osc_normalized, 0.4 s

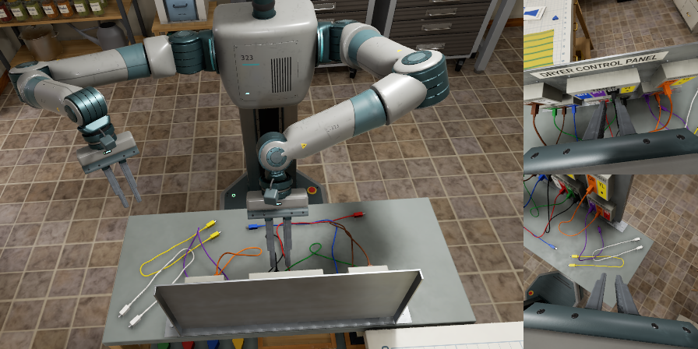R 526 -373 217, 29 14 -95, 44 -90 0, 22. L 708 -7 191, 50 0 -87, -1 -100 0, 22. Base. Camera 1130 -25 1002, -64 -1 -77, 4 100 -5

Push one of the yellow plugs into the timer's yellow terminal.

[-0.006, 0.188, -0.128, 0.044, -0.061, 0.442, 0.66, -0.262, 0.482, 0.119, 0.001, 0.062, -0.113, 0.66, 0.000, 0.000, 0.000]
